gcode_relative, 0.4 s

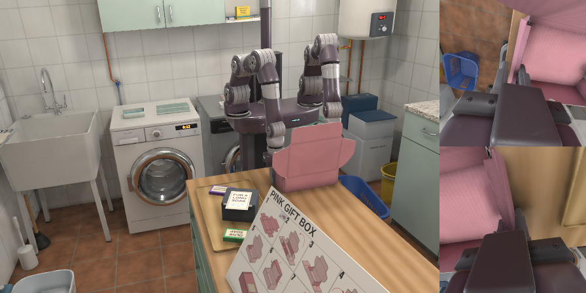R 390 -125 19, 1 0 -100, 0 -100 0, 13. L 400 111 72, -1 -1 -100, 0 -100 1, 21. Base. Camera 1630 -613 746, -90 19 -39, 23 97 -6

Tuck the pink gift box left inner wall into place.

T1 G91 G1 X0.1 Y0.3 Z0.0 A0.0 B0.0 C0.0 S0.0
T2 G91 G1 X-0.3 Y-5.4 Z-0.9 A-0.2 B-0.3 C0.1 S11.3
